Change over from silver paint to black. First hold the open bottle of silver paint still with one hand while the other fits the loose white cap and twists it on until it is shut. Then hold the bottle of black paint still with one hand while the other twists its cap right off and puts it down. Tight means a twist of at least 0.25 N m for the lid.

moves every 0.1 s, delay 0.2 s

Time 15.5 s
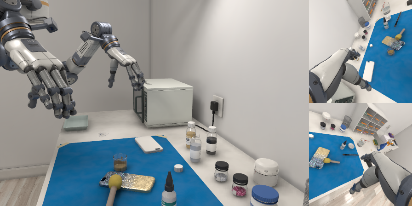C513 R448529375500600500586500449096t515488623i521606624m504606625r487607622l472604602e392482329 L474535470499600500414499551096t515512623i521394624m504394625r487393622l472396602e410527509

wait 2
Li501500500r500511501l500502501
Li502500500m501500500r500542494l502524507
Lm502500500r502564467l506554496
Li502500500r503552448l507562468
Lr502525456l504538454
Ll502512462
Lr500500495l500500484
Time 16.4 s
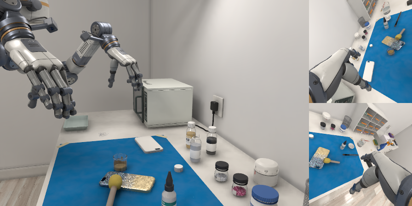C513 R448529375500600500586500449096t515488623i521606624m504606625r487607622l472604602e392482329 L474535470499600500414499551096t515512623i523395624m506394625r490460582l478458587e410527509

Rt500501500i500499500m500499500r500499500l500499500 Lt500499500i500501500m500501500r500499495l501500494
R500502500502500499500t500512501i500488501m500488500r500488500l500491505 L503501499500499500500t500488501i500515501m500512500
R500505500504500497500t500511501i500487501l500492504 L507502497500497499500
R500510500508500495500t500514501i500487501m500488500r500489500 L514505494500496499500t500486501i500513500m500512500
R499516500512501492500t500513500i500488500m500488500r500489500l501490504 L521508490500496499500t500487500i500511500m500512500
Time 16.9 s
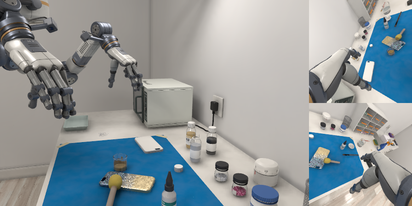C513 R448529375501600501586500449096t515491624i521602625m504603625r487603622l472602603e392483329 L474535470499600500414500550096t515509624i524399625m506397625r490460567l479461560e410527509

R499520500514501490500t500513500i500489500m500488500r500488500l500487502 L528510487500496499500t500487500i500512500m500512500
R499520500515501490500t500510500i500491500m500488500r500488500l500491501 L532510486499497500500t500488500i500505500m500512500
R499520500516501490500i500499500m500499500r500494500 L534511486499496500500t500495500i500505500m500505500
R499521500516501490500t501516498i500493499m500497499r500496500l500499500 L534511485500496499500t500497500i500503500m500505500
R499521500515500490500t500504500i500497500m500498500l500499500 L533511485500496498500t500498500i500503500m500502500r500500499
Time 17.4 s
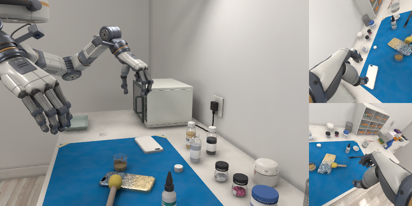C513 R449538376515596521585498448056t515511624i521582626m504583625r488584622l473583610e386492319 L487539465500600500410500544055t515488624i524419625m506417625r490460567l479461559e416521509

R499521501515500489500t501514498i500490499m500492499 L534511485499496498500t501487498i499507499m500507498r500500497l500499498
R500520501516501489500t499493500i500502500m500498500 L534511484499496499500t500495499i500503499m500503499r500500499l500499500
R500520500516501490500t500493500 L534511484500496499500t500502500i500499500m501500500l500500501
R499519500513501492500 L530510486500497499500r500500501
R499514500510501493500 L522507490499497499500m500498501
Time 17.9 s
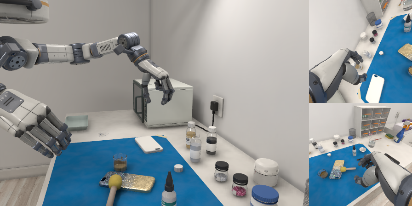C513 R449550378535579550584496446040t515521624i521576625m504578625r488580622l473582609e373514309 L507546455501600500407501537038t516478623i523426625m506425624r490460565l479460558e430501502

R500510503508500494500e485530501 L518506492
R500509503507500495500e480546507 L516506492500498499500
R501508503507499495500e474559515 L515505492500498499500
R501506504506499495500e473563526 L513504494
R500507499505501496500e470561535 L512504495499499500500
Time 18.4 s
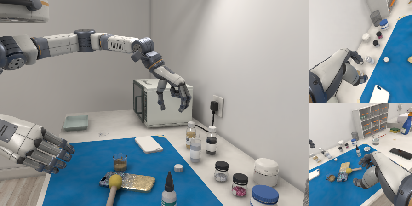C513 R449556379543566561584496445049t515515624i521579625m504579625r488580622l473582609e365529310 L517550451502600500406502533047t515484624i524422625m506422625r490460566l479461560e437493495

R500511494505502497500e470549534 L511504495
R500511495506502497500e476532526 L511503494500499499500
R500509498506501497500e482522521 L512504494500498499500
R500513501508501495500e479522525 L517507493500497500500e513494478
R501521503512501492500e474523530 L524511489500497500500e518494467
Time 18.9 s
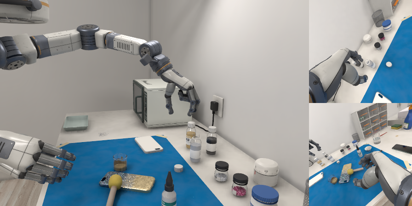C513 R449560379548556567583495445050t515515624i521579625m504579625r488580622l473582609e351556325 L524552448502600499405502531047t515484624i524422625m506422625r490460566l479461560e442491488

R504528506514501491500e477521534 L524515488500497499500e518499466
R507532510513501491500e485517534 L518518491500496499500e514505474
R507529511510501493500e493513529 L511517496500496499500e509506484
R506522509507501495500e498508520 L505513498500496499500e504503491
R503512505504501497500e500504510 L501507500e501500496
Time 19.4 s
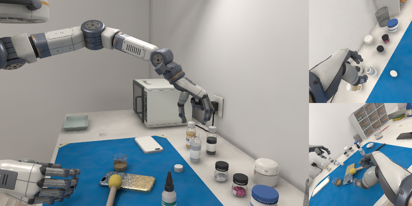C513 R452573383556532577582496443050t515515624i521579625m504579625r488580622l473582609e340568343 L535560443502600499403502524047t515484624i524422625m506422625r490460566l479461560e451491472

R501504502502500499500e500501504
Re500501501 L500500500
hold
hold
R500499500 L500501500
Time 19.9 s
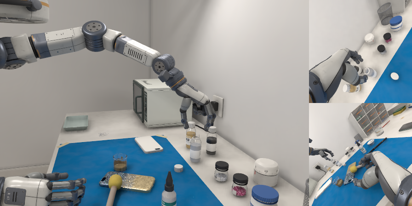C513 R453577384557526578581496442050t515515624i521579625m504579625r488580622l473582609e340569346 L535562443503600500402503522047t515484624i524422625m506422625r490460566l479461560e451491471

R500499500e500506500 L500506500e500506501
Re500512500 L500511500e500511501
Re500514500 L500513501e500513501
R500500500e501513500 L500511500e500512501
Re501509500 L500508500
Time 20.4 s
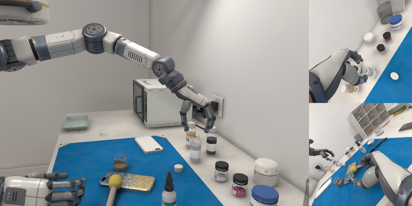C513 R453577384557526578581496442050t515515624i521579625m504579625r488580622l473582609e340573346 L535566443503600500402503522047t515484624i524422625m506422625r490460566l479461560e451495471

L500504500
hold
hold
hold
L500501501t500494500i500505500m500505500
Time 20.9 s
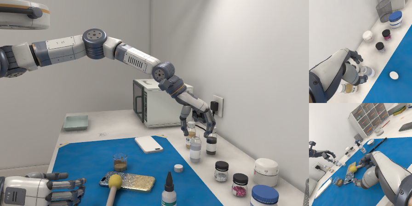C513 R453577384557526578581496442050t515515624i521579625m504579625r488580622l473582609e340575346 L535568443503600500402503522047t515484624i524422625m506422625r490460566l479461560e451497471

L500502502
L500502502i500505500m500505500
L500502501t500496500i500505500m500505500
Lt500497500i500504500m500505500
Lt500497500i500505500m500505500
Lt500496500i500505500m500505500
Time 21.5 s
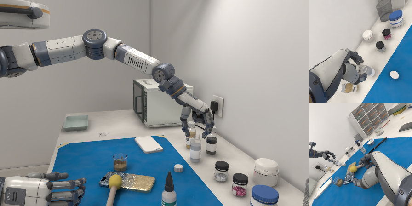C513 R453577384557526578581496442050t515515624i521579625m504579625r488580622l473582609e340575346 L535569443503600500402503522034t515478624i524429625m506429625r490460566l479461560e451498472

Lm500505500
Lt500496500i500505500m500505500
Lt500496500i500505500m500505500
Lt500496500i500505500m500505500
Lt500496500i500505500m500505500
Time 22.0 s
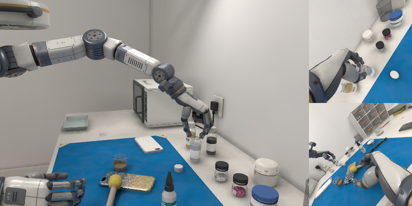C513 R453577384557526578581496442050t515515624i521579625m504579625r488580622l473582609e340575346 L535569443503600500402503522022t515473624i524436625m506437625r490460566l479461560e451498472

Lt499496500i500505500m500503500
Lt499501500i500505500m500500499
L500499500t500495498i500502499m500503498
L499493499t501488496i499504498m500507497r500499498l500500498
L497485498t502484496i499504498r500500497l501500497
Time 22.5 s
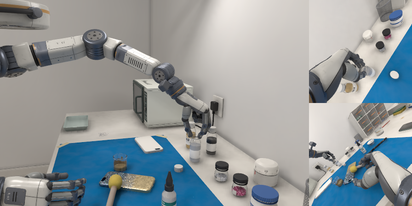C513 R453577384557526578581496442050t515515624i521579625m504579625r488580622l473582609e340575346 L535569443503600500402503522016t515471625i524442626m506440626r490460566l479461560e451498472

L493470496500502500500
L489459494500505500500i499505498m500507497r500500497l501499497e489478510
L483457489500506500500t501486496i498507498m500508497r500500497
L476464485500506500500t501485495i498508497m499509496l500500498
L467477479500506500500t501483495m499510496r500500497l500500498
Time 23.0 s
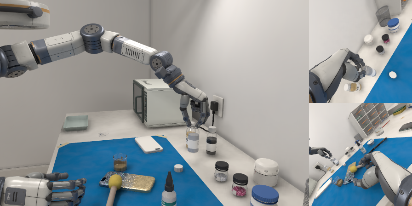C513 R453577384557526578581496442050t515515624i521579625m504579625r488580622l473582609e340575346 L533557441503600499403504525013t516469624i524441625m506440626r490460563l479461557e448491475

L461491475500506500500t501482494l500500498
L457498471500507500500r500499497l500499498
L455500470500507501500l500499498
L455501469500506501500
L454501469500506501500i498508497r500499498l500499498
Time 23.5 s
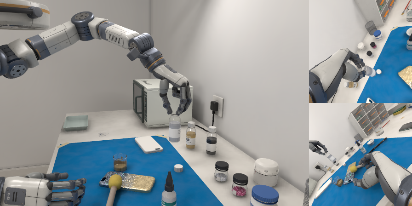C513 R453577384557526578581496442050t515515624i521579625m504579625r488580622l473582609e340575346 L512547428504600498408504538013t516469624i524442625m506441626r490459558l478460553e439480482

L455501470500506501500
L455501469500506501500
L455500469500507500500r499498499
L454501469500507500500
L455501470500506501500e503495489
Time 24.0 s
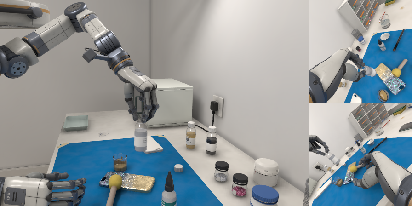C513 R453577384557526578581496442050t515515624i521579625m504579625r488580622l473582609e340575346 L490547413503600498412504547013t516469624i523441625m506441626r490458556l478458551e436474480

L457503470500506501500e509503489
L463511474500506501500e513507487
L470521479500507501500e517513486
L479532485500507501500e521521487
L486539490499506500500
